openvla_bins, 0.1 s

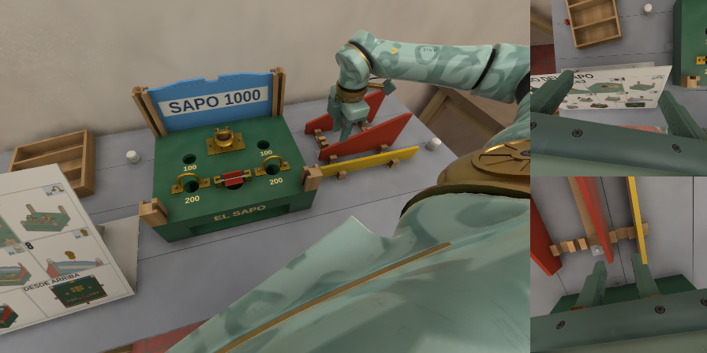R 211 -123 605, 11 56 82, 25 79 -57, 33. L -431 -54 207, -23 22 95, 97 14 21, 110. Base. Head -34 54. Camera 569, 0 -58 -81

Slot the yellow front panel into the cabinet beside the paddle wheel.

142 137 134 130 132 125 77 128 128 128 128 128 128 255 128 128 128 128 128
